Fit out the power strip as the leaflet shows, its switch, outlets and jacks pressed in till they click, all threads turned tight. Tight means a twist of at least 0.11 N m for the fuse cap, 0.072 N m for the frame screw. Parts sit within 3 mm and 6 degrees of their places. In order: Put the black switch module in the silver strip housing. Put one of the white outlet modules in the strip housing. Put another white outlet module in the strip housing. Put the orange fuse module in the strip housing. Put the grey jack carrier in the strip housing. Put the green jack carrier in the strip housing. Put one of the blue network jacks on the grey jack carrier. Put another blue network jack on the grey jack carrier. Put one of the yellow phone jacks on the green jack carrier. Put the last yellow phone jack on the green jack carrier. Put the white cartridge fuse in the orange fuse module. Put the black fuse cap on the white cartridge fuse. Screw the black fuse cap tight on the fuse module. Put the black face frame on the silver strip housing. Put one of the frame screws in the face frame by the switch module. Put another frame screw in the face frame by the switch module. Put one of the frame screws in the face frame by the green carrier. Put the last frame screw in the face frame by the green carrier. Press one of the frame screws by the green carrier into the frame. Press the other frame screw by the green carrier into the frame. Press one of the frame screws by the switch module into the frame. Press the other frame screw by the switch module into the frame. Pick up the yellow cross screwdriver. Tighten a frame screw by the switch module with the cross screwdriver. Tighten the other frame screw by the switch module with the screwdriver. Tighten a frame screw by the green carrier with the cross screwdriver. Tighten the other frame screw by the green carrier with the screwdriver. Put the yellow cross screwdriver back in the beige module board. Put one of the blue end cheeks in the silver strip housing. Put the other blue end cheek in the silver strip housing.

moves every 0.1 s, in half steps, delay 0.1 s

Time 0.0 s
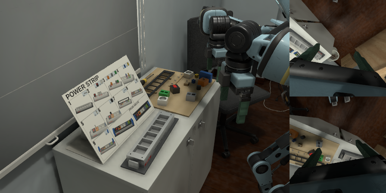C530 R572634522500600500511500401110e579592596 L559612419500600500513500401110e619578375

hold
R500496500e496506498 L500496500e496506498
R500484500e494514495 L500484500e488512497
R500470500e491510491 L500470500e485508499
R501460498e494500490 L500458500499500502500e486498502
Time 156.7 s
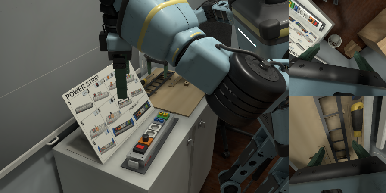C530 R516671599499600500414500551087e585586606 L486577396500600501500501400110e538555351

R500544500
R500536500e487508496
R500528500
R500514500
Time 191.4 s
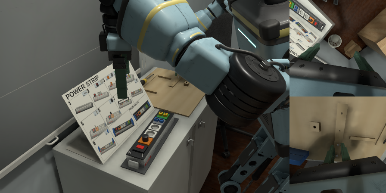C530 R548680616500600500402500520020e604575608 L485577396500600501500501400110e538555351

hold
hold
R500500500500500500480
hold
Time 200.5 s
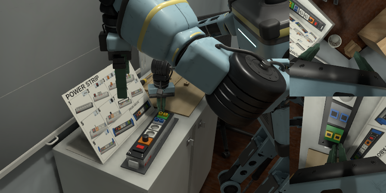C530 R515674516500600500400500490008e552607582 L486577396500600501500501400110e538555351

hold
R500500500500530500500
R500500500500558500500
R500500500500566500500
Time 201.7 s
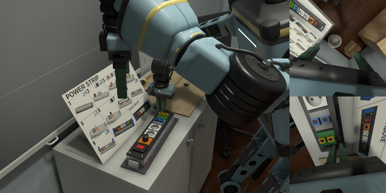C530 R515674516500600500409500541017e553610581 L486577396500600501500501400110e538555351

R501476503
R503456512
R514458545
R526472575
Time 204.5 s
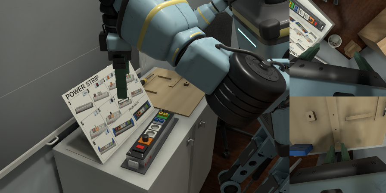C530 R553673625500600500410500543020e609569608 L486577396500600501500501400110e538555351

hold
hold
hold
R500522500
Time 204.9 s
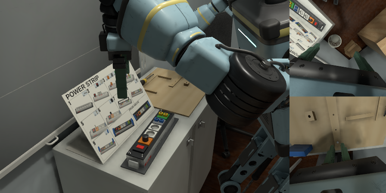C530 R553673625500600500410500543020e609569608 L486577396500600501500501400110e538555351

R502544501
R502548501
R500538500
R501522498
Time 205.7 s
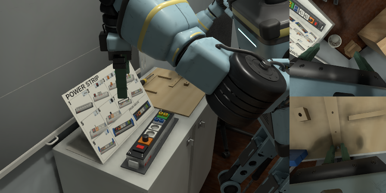C530 R553683625500600500410500543019e604574608 L486577396500600501500501400110e538555351

R500500500
hold
R500496500
R500472500
R498444499
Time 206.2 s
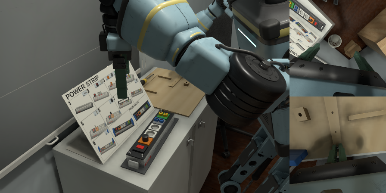C530 R553683625500600500410500543008e604574608 L486577396500600501500501400110e538555351

R497418496
R495408487e543464494
R488430452
R479468414
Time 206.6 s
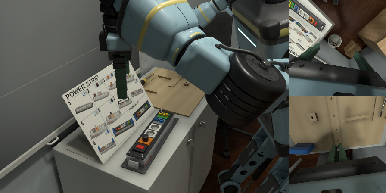C530 R553667624500600500410500543008e612566608 L486577396500600501500501400110e538555351

R475492397
R472498393
R473500391498502499500
R472500393
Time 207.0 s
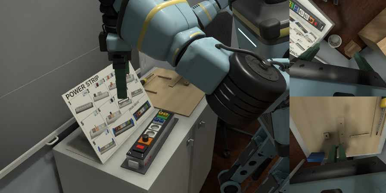C530 R548662603500600500410500543008e611566608 L485577396500600501500501400110e538555351

R472500393
R473500391
R473500391
R475500392
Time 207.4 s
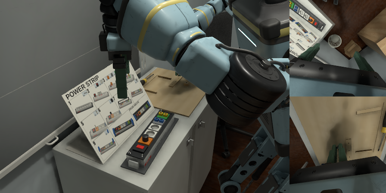C530 R542662579501600500410501544008e603573608 L486577396500600501500501400110e538555351

R474500389
R473498391499500502500
R474498394e420560477
R473500391e411558468
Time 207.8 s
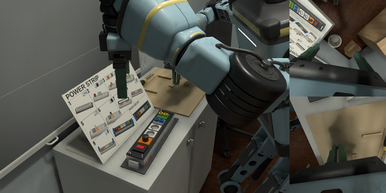C530 R536662555500600500410500544008e589586606 L486577396500600501500501400110e538555351

R473500391
R475498392
R476500395500502500500
R475502397
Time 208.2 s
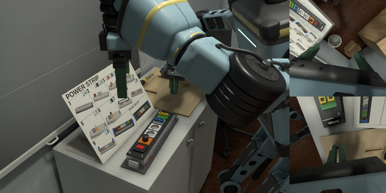C530 R531662532500600500410500544008e569599597 L486577396500600501500501400110e538555351

R479514414
R485526439
R493528468
R500526487
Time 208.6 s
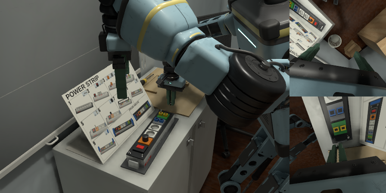C530 R526665513500600500410500545008e555609584 L485577396500600501500501400110e538555351

R499518497
R500510500
R500506500
hold
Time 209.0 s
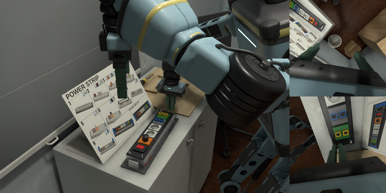C530 R526669512500600500410500544008e555611582 L486577396500600501500501400110e538555351

hold
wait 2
R501504498
R503508495
R503514495
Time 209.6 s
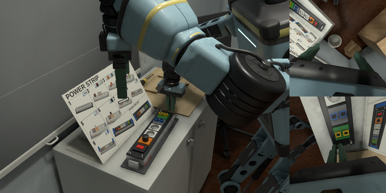C530 R526670511500600500410500544008e555611582 L486577396500600501500501400110e538555351

R501516498
R500514500
R500512500
R500512500
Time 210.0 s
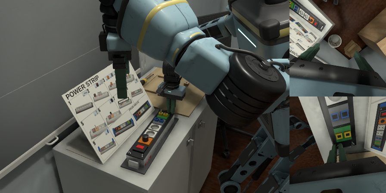C530 R526673511500600500410500544008e555613581 L486577396500600501500501400110e538555351

R500512500
hold
R502512501
R502512501
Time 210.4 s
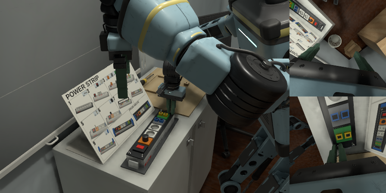C530 R526674511500600500410500544008e555613581 L486577396500600501500501400110e538555351

hold
hold
R502508501
R502504501
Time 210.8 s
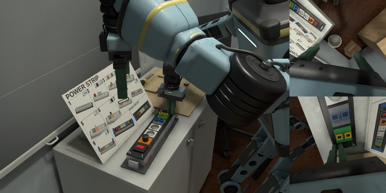C530 R526674511500600500410500544008e555613581 L486577396500600501500501400110e538555351

hold
R499504502
R500504500
hold
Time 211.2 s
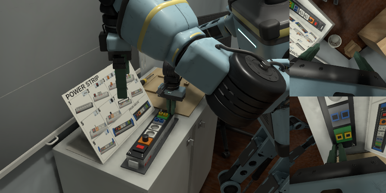C530 R526674511500600500410500544008e555613581 L486577396500600501500501400110e538555351

hold
R502504501
hold
R504504502
hold
R501504503
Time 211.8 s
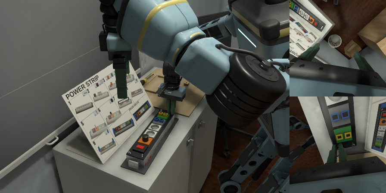C530 R526674511500600500410500544008e555613581 L486577396500600501500501400110e538555351

hold
R497498501
R498498499
R498500499
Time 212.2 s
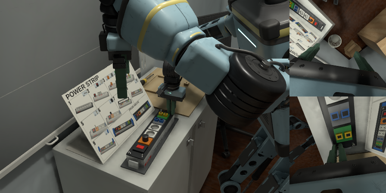C530 R526674511500600500410500544008e555613581 L486577396500600501500501400110e538555351

R501502498
R501504498
hold
hold
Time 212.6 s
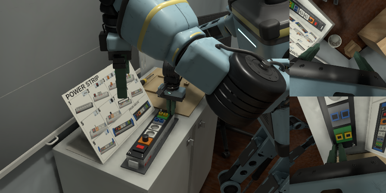C530 R526674511500600500410500544008e555614581 L486577396500600501500501400110e538555351

hold
R500500500500528500500
R500500500500558500500e504506500
R502502501498568499500
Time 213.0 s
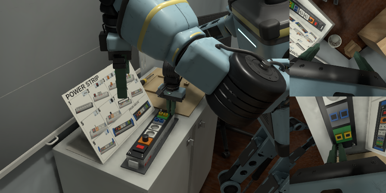C530 R526674511500600500415500552008e556614581 L486577396500600501500501400110e538555351

R499500502500562500500
R499500502500538500500
R500500500500514500500
hold
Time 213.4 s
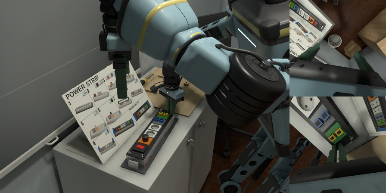C530 R526675511500600500443500582008e557616581 L486577396500600501500501400110e538555351

hold
R500502500497500505500
R500502500494500508500
R502500501495500506500
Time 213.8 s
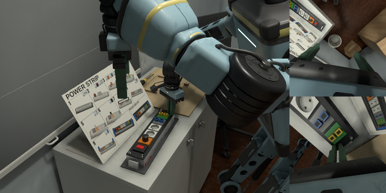C530 R526675511498600499445500583008e558616581 L486577396500600501500501400110e538555351

R500500500498500504510
R500500500500500500506
hold
R500500500
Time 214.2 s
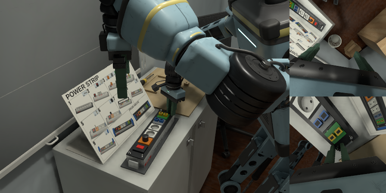C530 R526675511496600497445500583017e559616582 L486577396500600501500501400110e538555351

hold
hold
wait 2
R500500500501486498500
R502500501503474499500
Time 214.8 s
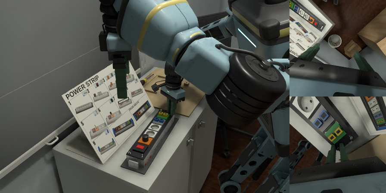C530 R526675511496600497445500583014e559616582 L486577396500600501500501400110e538555351

R502498501503470499500
R499498502504468497500
R499498502504468497500
R502500501504470497503
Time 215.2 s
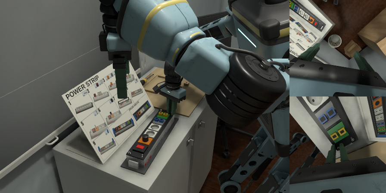C530 R526674511498600498428500569014e558615582 L486577396500600501500501400110e538555351

R501498503501470498500
R501498503501474498500
R502500501503486499500
hold
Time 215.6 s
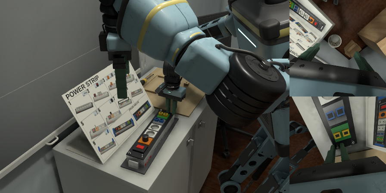C530 R526674512500600500414500552017e556613582 L486577396500600501500501400110e538555351

R500500500500500500500
R499500502500500500497
R500500500500500500496
R500500500500500500497
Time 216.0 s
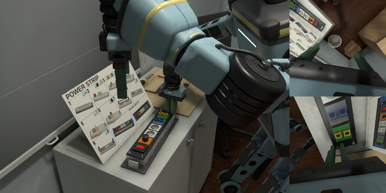C530 R526674512500600500413500550014e556613582 L486577396500600501500501400110e538555351

hold
R500500500500500500497
hold
hold
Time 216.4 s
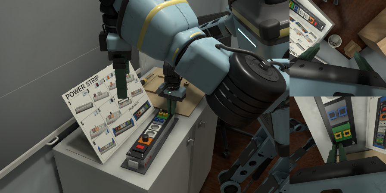C530 R526674512500600500413500550008e556613582 L486577396500600501500501400110e538555351

R498498499
R497498496
R498498495
R498498495
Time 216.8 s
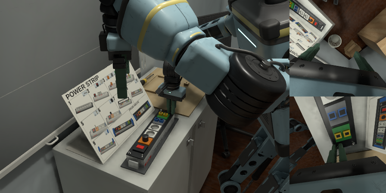C530 R526674511500600500413500550008e556613581 L486577396500600501500501400110e538555351

hold
R498500499
hold
R502500501
